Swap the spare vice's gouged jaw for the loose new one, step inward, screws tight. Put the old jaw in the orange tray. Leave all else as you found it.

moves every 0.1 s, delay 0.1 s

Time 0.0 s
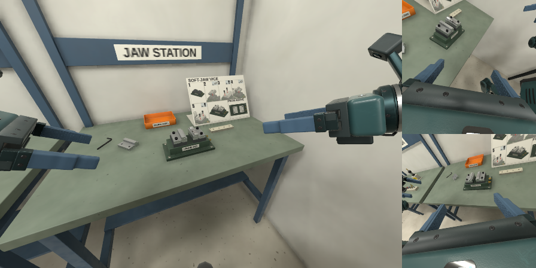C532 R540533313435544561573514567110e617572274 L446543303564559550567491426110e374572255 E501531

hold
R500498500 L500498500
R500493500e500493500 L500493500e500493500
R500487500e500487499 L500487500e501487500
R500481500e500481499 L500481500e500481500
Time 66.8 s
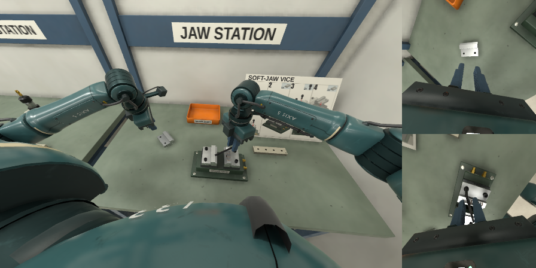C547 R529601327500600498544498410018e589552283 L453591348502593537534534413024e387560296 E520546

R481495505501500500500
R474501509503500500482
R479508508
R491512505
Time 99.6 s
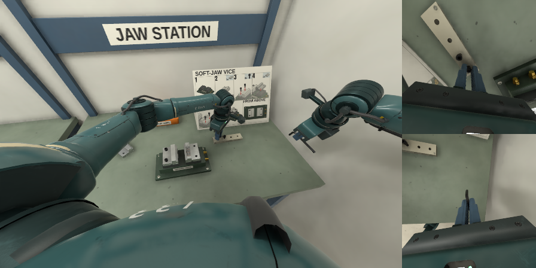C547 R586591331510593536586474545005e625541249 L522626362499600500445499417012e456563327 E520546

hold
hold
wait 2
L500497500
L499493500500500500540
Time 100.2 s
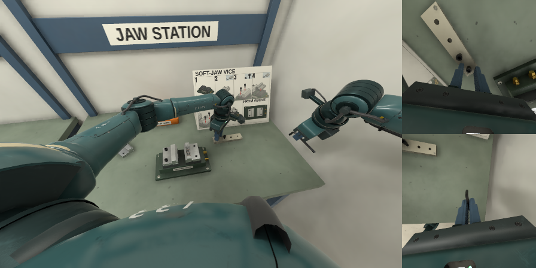C547 R586591331510593536586474545005e625541249 L522626362499600500445499417024e456563327 E520546

L498484498501497499540
L497476496501494497540
L493468492500490495540
L487463487500486493540
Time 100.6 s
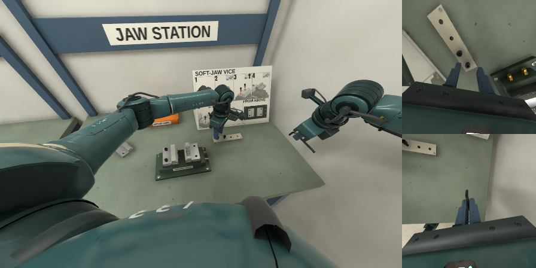C547 R586591331510593536586474545005e625541249 L521619361502600501449501414042e453561328 E520546

L482463482500483492540
L477467476499480491534
L472475471498479490500
L469485469497480490500
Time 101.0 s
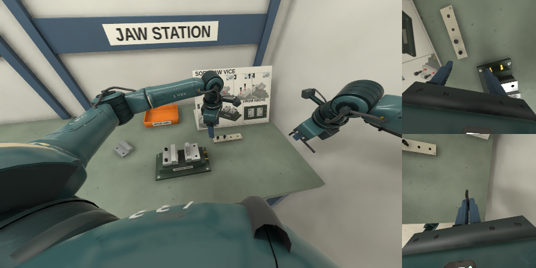C547 R586591331510593536586474545005e625541249 L512602352515599503476507403082e431558327 E520546

L467492467497481490500
L466497465496481490500
L469502467495483491500
L473506472496485492500
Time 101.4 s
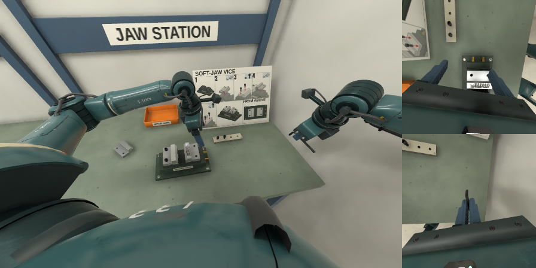C547 R586591331510593536586474545005e625541249 L498599338528596506505504400094e408559317 E520546

L482510482497490495500
L489512489498495497500
L496511495499498499500
L499508499499499500500
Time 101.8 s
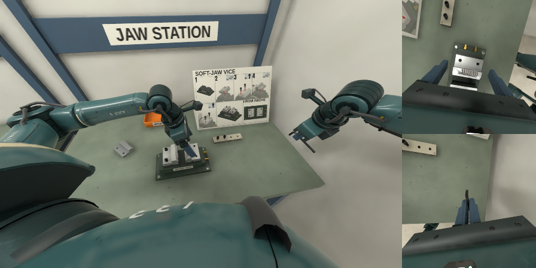C547 R586591331510593536586474545005e625541249 L491602331534594507518500402094e400559311 E520546

L500505500
L500502500
hold
hold
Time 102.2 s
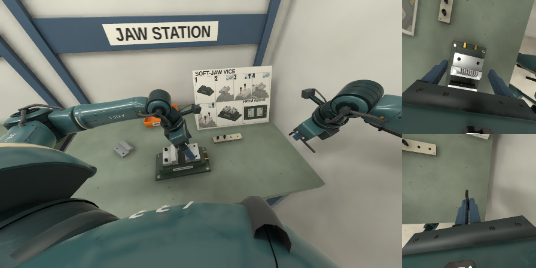C547 R586591331510593536586474545005e625541249 L491604331534594506519500402094e400559310 E520546

hold
L500502500
L499505500
L499510500
L499513501
L500515501
